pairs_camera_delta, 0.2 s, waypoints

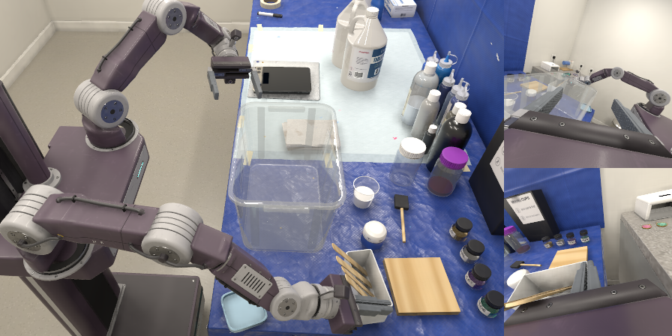R 294 310 879, 91 20 37, 12 71 -69, 2. L -39 -206 1093, 21 75 -63, -97 6 -24, 110. Camera 1779, -2 -69 -72

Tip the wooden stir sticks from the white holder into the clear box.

R: position x=+0 y=+0 z=+0 rotation rx=+0.4 ry=+0.5 rz=-0.5 grip=-2 | L: position x=+0 y=+0 z=+0 rotation rx=+0.1 ry=+0.0 rz=+0.0
